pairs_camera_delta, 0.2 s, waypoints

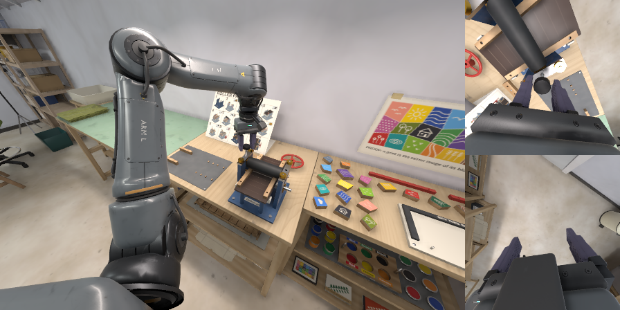R 298 503 -105, 0 80 59, 12 59 -80, 94. L 58 -36 666, 0 80 60, -96 17 -23, 39. Base. Head 83 36. Camera 602, 0 -80 -59

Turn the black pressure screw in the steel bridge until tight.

R: position x=+0 y=+0 z=+0 | L: position x=+0 y=+1 z=-1 rotation rx=+0.0 ry=+0.1 rz=+0.0 | base forward=+0 left=+0 turn_left=+0.0 | head pan=-0.1 tilt=+0.0
